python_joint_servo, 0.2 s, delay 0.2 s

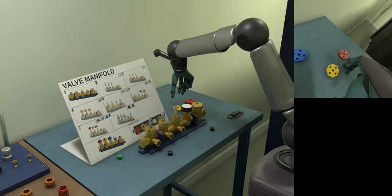R joints -22 32 -29 81 -14 59 85, 615 -57 108, 8 15 -99, 20 -97 -13, 63, tips 15 8 124, 24 86 125, 6 86 125, -10 40 66, -21 39 60. Torso joints 604. Base. Camera -217 966 632, 65 -65 -38, -71 -70 -1
arm.servo_j([-0.376, 0.553, -0.506, 1.408, -0.250, 1.030, 1.476])
arm.gripper.move(0.063)
arm.move_thumb(0.015, 0.008, 0.124)
arm.move_index(0.024, 0.086, 0.125)
arm.move_middle(0.006, 0.086, 0.125)
arm.move_ring(-0.010, 0.040, 0.066)
arm.move_little(-0.021, 0.039, 0.060)
torso.move(0.604)
base.move(0.000, 0.000, 0.000)

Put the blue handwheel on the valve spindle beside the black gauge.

arm.servo_j([-0.105, 0.797, -0.343, 1.085, -0.130, 0.933, 1.063])
arm.gripper.move(0.064)
arm.move_thumb(0.014, 0.007, 0.124)
